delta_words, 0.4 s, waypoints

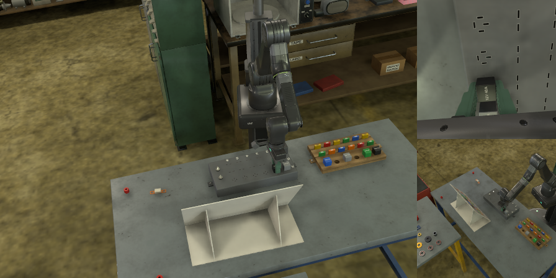R 157 1339 1380, 0 100 0, -22 0 98, 27. Base. Camera 1406, -6 64 76, 100 9 0

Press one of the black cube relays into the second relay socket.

R up 2 tipaway 0 open 12 B500500500
